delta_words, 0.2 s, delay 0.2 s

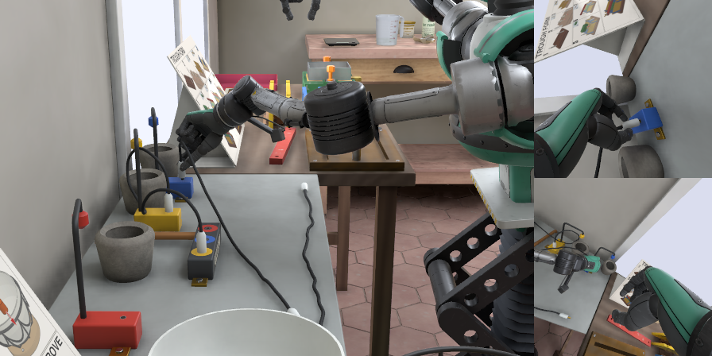R 68 125 1509, 0 100 0, -99 0 10, 15, tips 15 26 125, 15 69 126, 7 43 74, -10 40 66, -21 39 60. L -175 420 1426, -65 73 -20, 29 0 -96, 6, tips 16 -32 124, 16 -61 126, 7 -45 63, -10 -43 56, -22 -42 51. Base. Camera 1343, 0 30 95, 100 1 0

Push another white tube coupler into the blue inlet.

R right 0 close 1t500500500i500500500m500500499r500500499l500500500 L left 3 up 11 near 1 tipaway 4 tipright 14 open 5t500503500i499495500m499500507r500502505l500502507 B500500500
